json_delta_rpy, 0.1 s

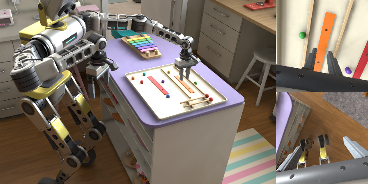R 363 -176 1018, 0 0 -100, 0 -100 0, 110. L 597 360 825, 6 -6 -100, -68 -73 0, 28. Base. Camera 902 -1056 1719, -31 76 -58, 92 40 2

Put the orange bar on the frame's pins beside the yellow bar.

{"left": {"position": {"x": -0.9, "y": 0.7, "z": -7.3}, "grip": 0.34}}
